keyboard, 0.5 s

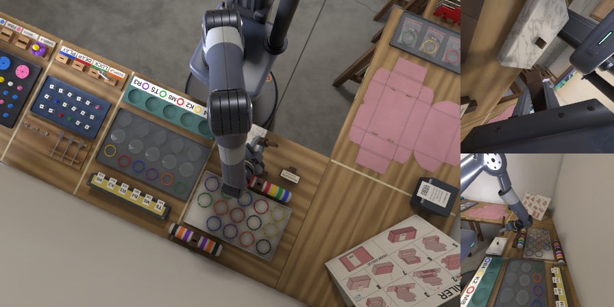R 105 1003 113, 43 57 70, -58 -43 70, 27. Base. Camera 1108, -1 100 7, 100 1 0

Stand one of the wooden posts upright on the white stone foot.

> a46 r1 w33 k7 q19 l20 x26
